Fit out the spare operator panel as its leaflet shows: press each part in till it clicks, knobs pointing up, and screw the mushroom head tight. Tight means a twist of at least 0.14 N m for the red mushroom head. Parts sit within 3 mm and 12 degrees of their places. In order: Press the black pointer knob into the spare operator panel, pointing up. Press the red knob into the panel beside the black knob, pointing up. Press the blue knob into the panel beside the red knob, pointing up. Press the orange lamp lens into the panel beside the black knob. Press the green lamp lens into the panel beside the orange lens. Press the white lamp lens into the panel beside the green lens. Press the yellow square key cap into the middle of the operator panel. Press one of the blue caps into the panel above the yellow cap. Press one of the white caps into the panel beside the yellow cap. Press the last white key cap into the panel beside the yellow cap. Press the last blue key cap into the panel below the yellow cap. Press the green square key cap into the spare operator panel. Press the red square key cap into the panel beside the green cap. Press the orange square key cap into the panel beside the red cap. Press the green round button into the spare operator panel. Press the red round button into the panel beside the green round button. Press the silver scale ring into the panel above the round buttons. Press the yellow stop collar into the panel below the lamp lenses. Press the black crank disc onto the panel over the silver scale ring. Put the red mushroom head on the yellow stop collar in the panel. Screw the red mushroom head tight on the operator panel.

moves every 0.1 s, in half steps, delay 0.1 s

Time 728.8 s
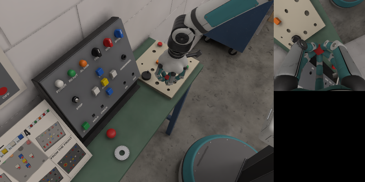C556 R535674382493600506442501419019t500482646i516495645m509514646r491514646l483495646e611542360

R453462431519500528500
R452468435521500529500
R451472437521500529500
R454478440519500528500
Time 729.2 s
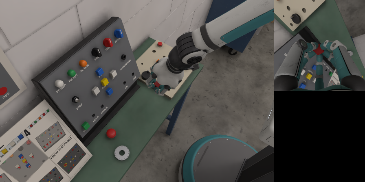C556 R524666368472594521442501419018t500481646i516495646m509514646r491514646l484494646e616538351

R458484443517500528500
R457488447517500528500
R454490448517500528500m493483489r507483489
R451494445519500528500
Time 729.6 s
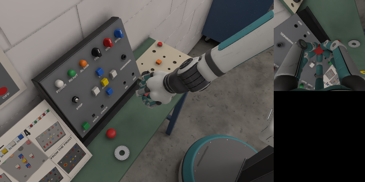C556 R513662356454583533442501419018t500481646i516495646m509513646r491514646l484494646e615539344

R447498444521500531500
R441504444521500531500t500516491i481504489m493484490r507484490l519504488
R436514445521500531500
R433526450521500531500
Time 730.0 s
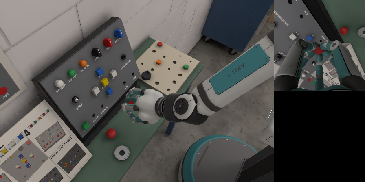C556 R499663343439565545442501419018t500481646i516495646m509513645r491513645l484494646e606545335

R431540458521500531500
R433548473519498528500m494485491
R438554491516498525500
R450546507510500517500
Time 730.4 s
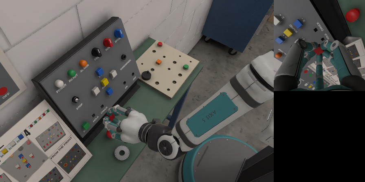C556 R484672335427544552442501418018t500481646i516495646m509513645r491513645l484494645e590561325

R464534517506500508500
R481516516
R495506509t500517490i480503488m495485491l520503488
R501498502499500502500r506485491
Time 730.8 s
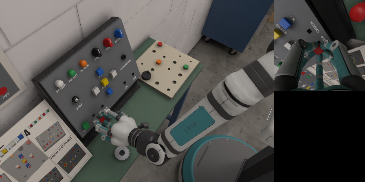C556 R476678337424538554442501418018t500481646i516495646m509513645r491513645l484494645e582573323

hold
hold
R498500506
R492502508
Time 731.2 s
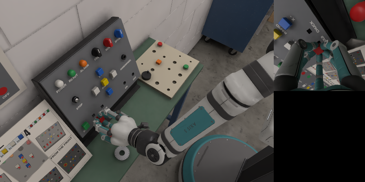C556 R476678337424537554442500418018t500481646i516495646m509513645r491513645l484494645e582573323

R487504511
R487506511m496485492
R489504509
R493502509
